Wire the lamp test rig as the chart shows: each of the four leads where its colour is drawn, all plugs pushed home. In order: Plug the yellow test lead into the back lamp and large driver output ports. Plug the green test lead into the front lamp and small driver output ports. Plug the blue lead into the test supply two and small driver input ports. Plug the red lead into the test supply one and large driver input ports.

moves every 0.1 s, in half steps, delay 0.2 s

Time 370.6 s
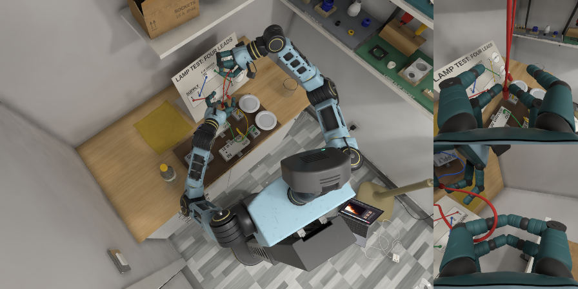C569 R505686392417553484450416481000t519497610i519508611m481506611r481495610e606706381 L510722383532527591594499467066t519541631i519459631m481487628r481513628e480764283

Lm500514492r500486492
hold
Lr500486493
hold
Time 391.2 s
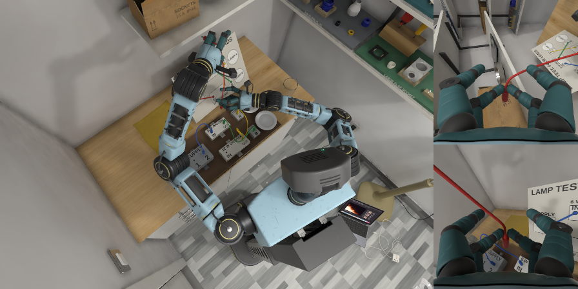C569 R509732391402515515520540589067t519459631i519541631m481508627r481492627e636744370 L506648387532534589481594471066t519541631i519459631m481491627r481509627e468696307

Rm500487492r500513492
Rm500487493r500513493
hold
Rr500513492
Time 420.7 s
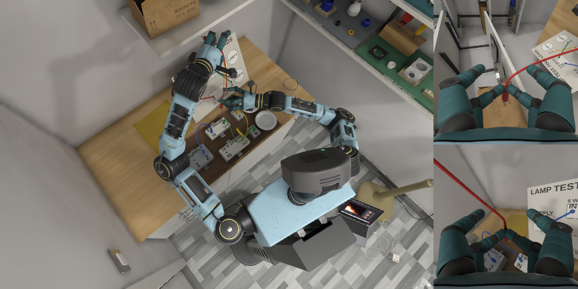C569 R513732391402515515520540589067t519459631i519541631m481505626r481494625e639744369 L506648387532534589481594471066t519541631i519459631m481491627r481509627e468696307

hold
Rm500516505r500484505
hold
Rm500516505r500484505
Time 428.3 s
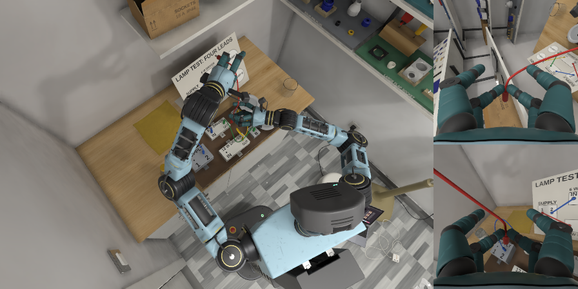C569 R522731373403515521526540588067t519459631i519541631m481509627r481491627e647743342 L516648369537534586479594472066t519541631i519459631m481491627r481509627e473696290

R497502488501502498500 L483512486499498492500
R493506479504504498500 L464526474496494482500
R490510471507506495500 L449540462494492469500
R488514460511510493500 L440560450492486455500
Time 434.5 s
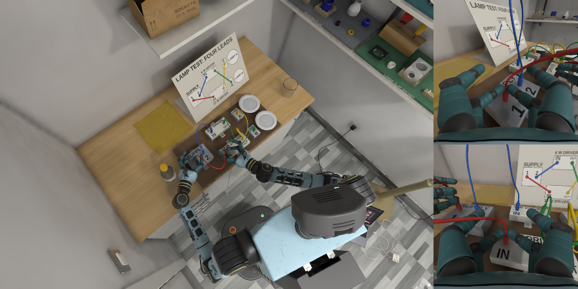C569 R517786353424522561562498578067t519459631i519541631m481509627r481491627e634775306 L476783342520515597598499480066t519541631i519459631m481491627r481509627e505776223

hold
hold
R502508501 L500508500
R500512503 L500512500
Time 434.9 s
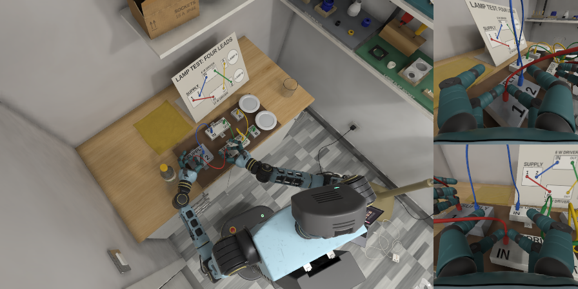C569 R517786354424522561562498578067t519459631i519541631m481509627r481491627e634775306 L476783342520515597598499480066t519541631i519459631m481491627r481509627e505776224

hold
hold
R499510502
R499510502
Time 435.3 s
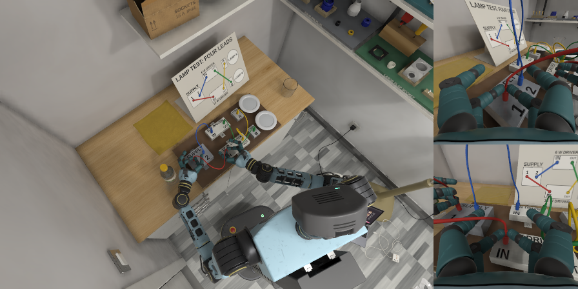C569 R517787354424521561562498578067t519459631i519541631m481509627r481491627e633775306 L476784342520515597598499480066t519541631i519459631m481491627r481509627e505776224

hold
hold
R500512503 L499512502
R500516503 L499516502
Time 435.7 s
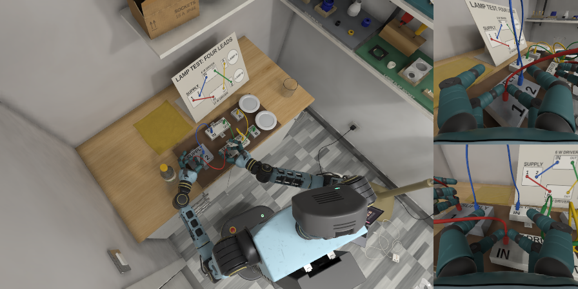C569 R517787354424521561562498578067t519459631i519541631m481509627r481491627e633775306 L476784342520515597598499480066t519541631i519459631m481491627r481509627e505776224

R498520503e497506485 L498518503
R498522503e495508478 L498520503
R498518506e493508477 L498518503
R499520504e495506478 L498518503
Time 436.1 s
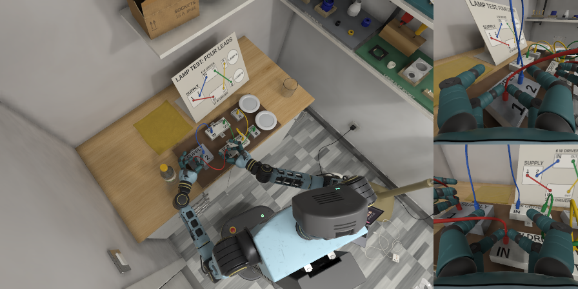C569 R517788354424521561562498578067t519459631i519541631m481509627r481492627e633775305 L476785342520515597598499480066t519541631i519459631m481491626r481509627e505776224

hold
L496518505
R498520506
hold
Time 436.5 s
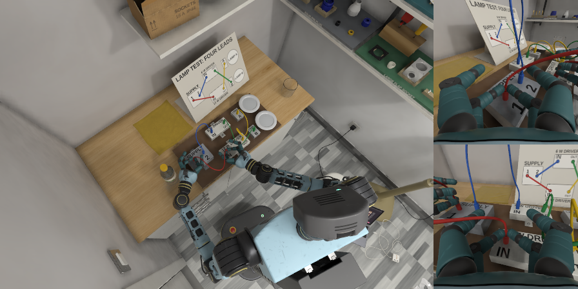C569 R517788353424521561562498578067t519459631i519541631m481509627r481492627e632776302 L476785341520514597598499480066t519541631i519459631m481491626r481509627e505776224

hold
R499512504 L498512503
R499506502 L498506503
R500498500 L499498502
R501494498 L500494500
R501492498 L500494500
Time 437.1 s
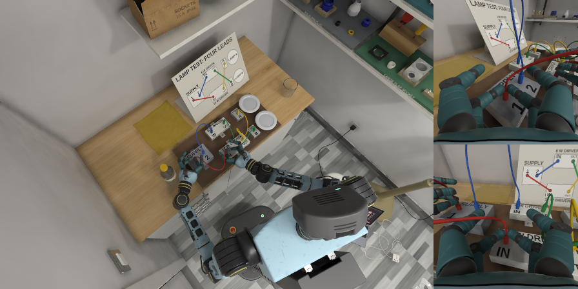C569 R517788353424522561562498578067t519459631i519541631m481509627r481492627e632776302 L476785342520515597598499480066t519541631i519459631m481491626r481509627e505777224

R501494498
hold
hold
hold
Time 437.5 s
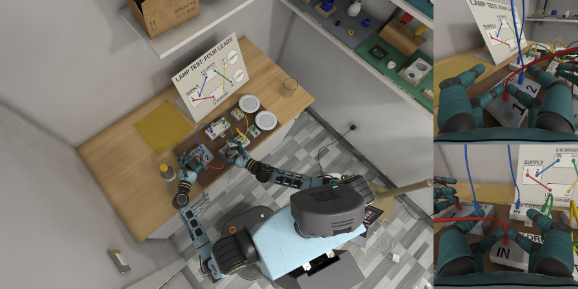C569 R517788354424522561562498578067t519459631i519541631m481509627r481492627e633776302 L476784342520516597598498480066t519541631i519459631m481491626r481509627e505776223

Lm500493499r500507499
Lm500494498
Lm500494498r500506498
Lm500491500r500509499
Lm500487504r500512503
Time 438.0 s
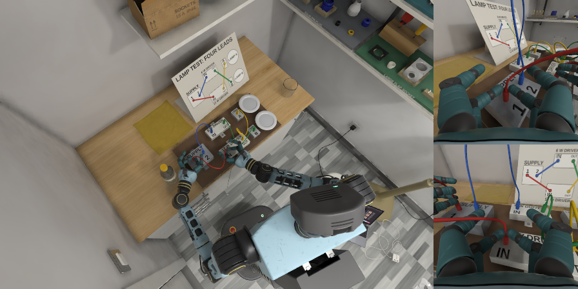C569 R516787354424522561562498578067t519459631i519541631m481509627r481492627e633776302 L476784342520515597598498480066t519541631i519459631m481487625r481513626e505776223

Lm500492503r500508503
Lm500497503r500503503
Lm500499503r500501503
Lm500499503r500502503
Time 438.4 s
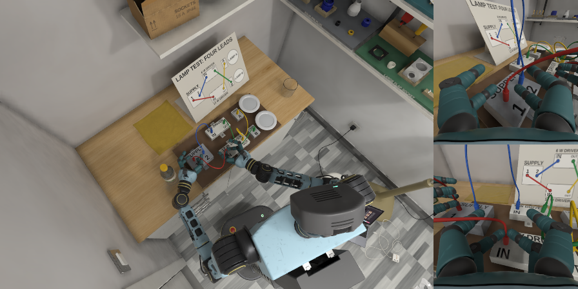C569 R516787354424522561562498578067t519459631i519541631m481509627r481492627e633776302 L476784342520515597598499480066t519541631i519459631m481477628r481523628e505776223

Lm500498502
hold
Lm500499501
hold
Rt500501495i500499493m500506501r500493501
Rt500511485i500487482m500534504r500465504
Rt500513483
Rt500511485i500489486r500472502
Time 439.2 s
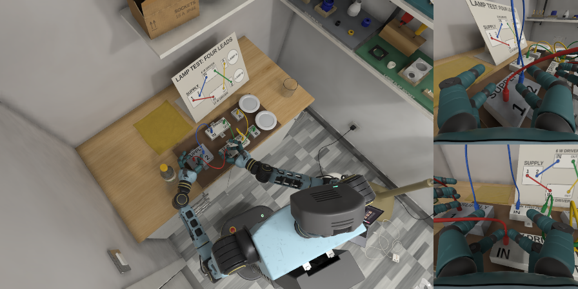C569 R516787354424522561562498578064t519460628i519540628m481511627r481489627e633776302 L476784342520515597598499480066t519541631i519459631m481475631r481526631e505776223

Rt500503496i500498499m500504497r500496497
Rt500506499i500487496m500478487r500523487
Rt500502498i500498497m500491484r500510484
Rt500501497i500500496m500494484r500506484
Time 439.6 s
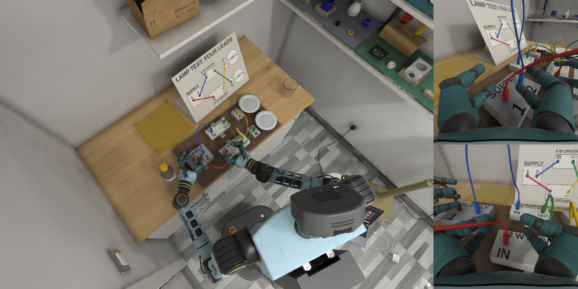C569 R516787354424522561562498578040t519472613i519528615m481538630r481462630e633776302 L476784342520515597598499480066t519541631i519459631m481475631r481526631e505776223

Rt500499497i500504497m500501488r500499488
Rt500502499i500488493m500502502r500498502
Rt500510495i500476487m500488499r500512499
Rt500501499i500499499m500498498r500502498
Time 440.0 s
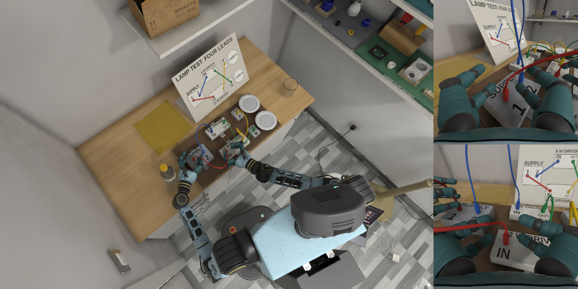C569 R516787354424522561562498578035t519474611i519525611m481527613r481473613e633776302 L476784342520515597598499480066t519541631i519459631m481475631r481526631e505776223

Rt500497501i500511504m500500495r500500495 L502498497
Rt500494502m500504496 L503498492
Rr500497498 L505496484
R507498495 L512496469
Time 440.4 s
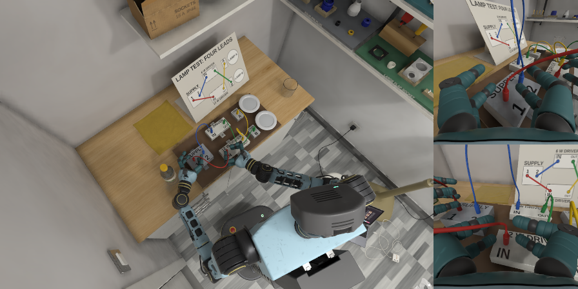C569 R516787354424522561562498578028t519476610i519520608m481524612r481476612e633776302 L476784342520515597598499480066t519541631i519459631m481475631r481526631e505776223

R512496492 L516494454
R521492483 L520494442
R529490477 L523492436
R535488472 L522490433
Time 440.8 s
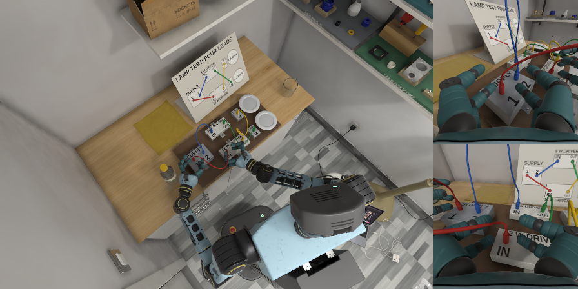C569 R517787353424522561562498578036t519474610i519526610m481526610r481474610e634776302 L478784336520516597598499480066t519541631i519459631m481475631r481526631e507775219

R540488468498500499500e540492491 L522490433
R542486470495500493500 L521490435
R540484468493500489500 L523490436
R539482470488500486500 L523490439
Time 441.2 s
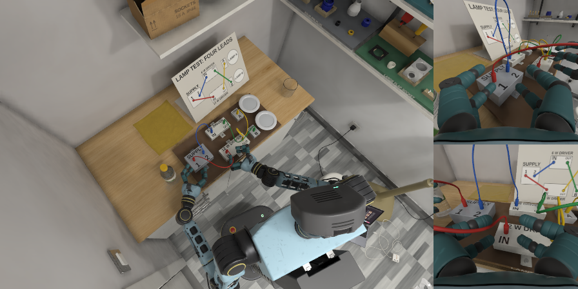C569 R523785348424523561562498578036t519474610i519526610m481526610r481474610e639775299 L481782325520516597598499480066t519541631i519459631m481475631r481526631e513772209

R539482467487500484500 L520492442
R538484469485500483500 L515494456
R535484472490500484500 L511496470
R527486478492500488500 L507496485
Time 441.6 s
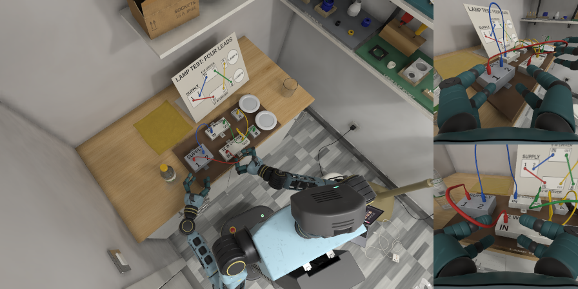C569 R531782342427534559562499578036t519474610i519526610m481526610r481474610e646773301 L485781313520516597598499480066t519541631i519459631m481475631r481526631e519767200

R520490485 L503498492
R512492489
Rt500501498
Rt500502498
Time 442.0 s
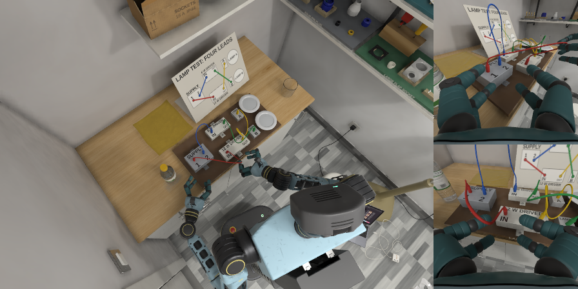C569 R534781339429542557562498578037t519473611i519526610m481526610r481474610e649772301 L485780311520516597598499480066t519541631i519459631m481475631r481526631e522765197

Rt500502497
hold
Rt500502497
hold
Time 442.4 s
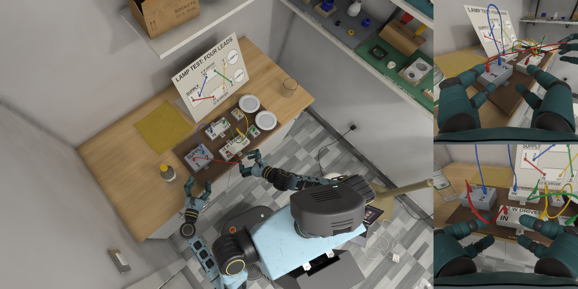C569 R535781339430542557562498578037t519473611i519526610m481526610r481474610e649772301 L485780310520515597598499480066t519541631i519459631m481475631r481526631e522765197

Rt500502498 L504498498
Rt500502498
L505498497
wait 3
B499500500
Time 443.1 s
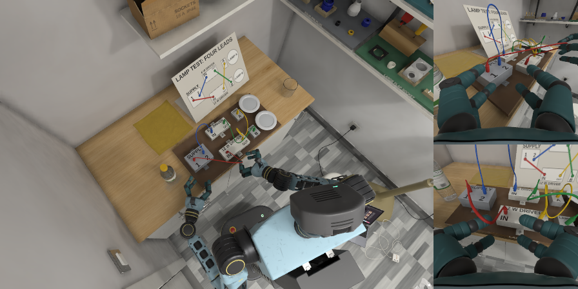C569 R535781339430542557562498578036t519474610i519526610m481526610r481474610e649772301 L485780310520515597598499480066t519541631i519459631m481475631r481526631e522765197

B491498500
B476494500
B462490500
R515490484t500502497 B455489500
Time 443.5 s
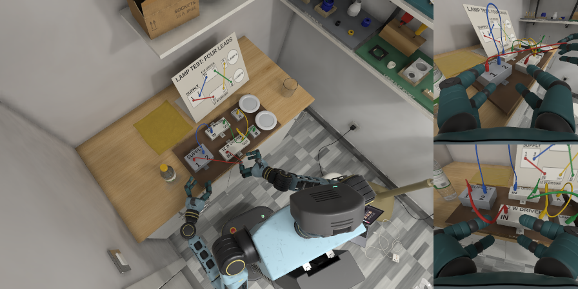C569 R536781338430543557562498578036t519474610i519526610m481526610r481474610e650772300 L486781309520516597598498480066t519541631i519459631m481475631r481526631e523765196

Rt500501499 B457490499
Rt500499501 B467492499
Rt500498502 B484496500
hold
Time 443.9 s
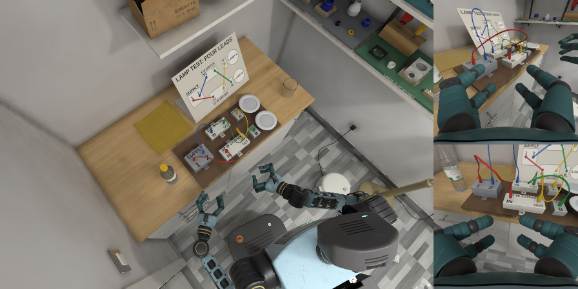C569 R550779320429541557562498578034t519476608i519526610m481526610r481474610e662772285 L501779292520515597598499480066t519541631i519459631m481475631r481526631e535765182

hold
hold
hold
hold
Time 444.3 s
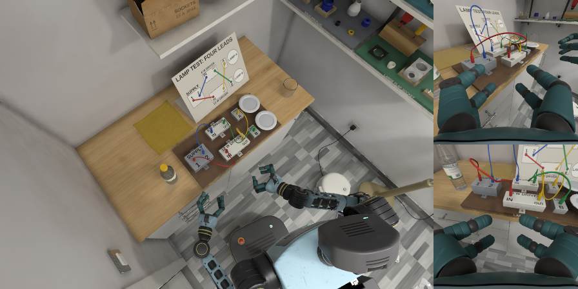C569 R549781321429542557562498578036t519474610i519526610m481526610r481474610e664772283 L500781293520516597598498480066t519541631i519459631m481475631r481526631e536765179

hold
hold
hold
hold
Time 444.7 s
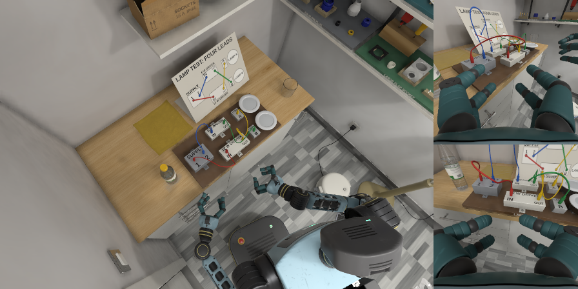C569 R550780320429541557562498578036t519474610i519526610m481526610r481474610e664772283 L501780291520515597598499480066t519541631i519459631m481475631r481526631e537765179

hold
hold
hold
hold
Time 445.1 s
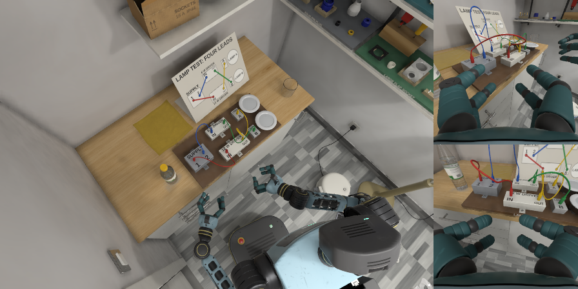C569 R550780320429541557562498578036t519474610i519526610m481526610r481474610e664772283 L500780292520515597598499480066t519541631i519459631m481475631r481526631e537765179

hold
hold
hold
hold
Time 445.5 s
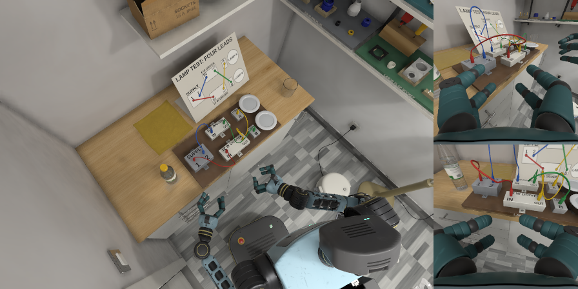C569 R550780320429541557562498578036t519474610i519526610m481526610r481474610e664772283 L500780292520515597598499480066t519541631i519459631m481475631r481526631e537765179

hold
hold
hold
hold
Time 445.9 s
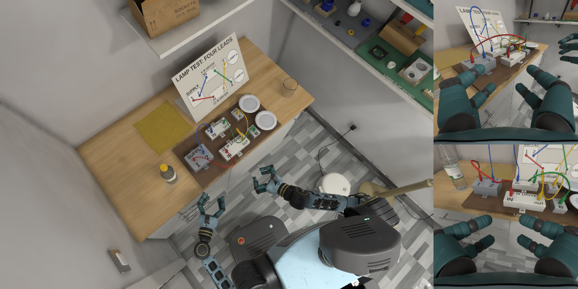C569 R550780320429541557562498578036t519474610i519526610m481526610r481474610e664772283 L500780292520515597598499480066t519541631i519459631m481475631r481526631e537765179

hold
hold
hold
hold
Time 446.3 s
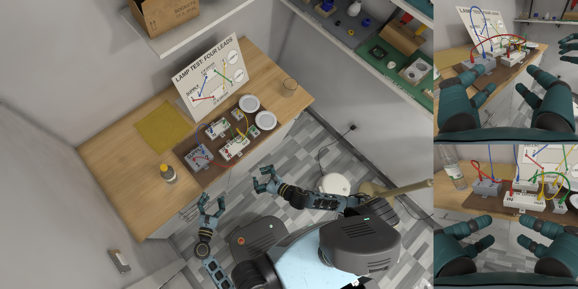C569 R550780320429541557562498578036t519474610i519526610m481526610r481474610e664772283 L500780292520515597598499480066t519541631i519459631m481475631r481526631e537765179

done
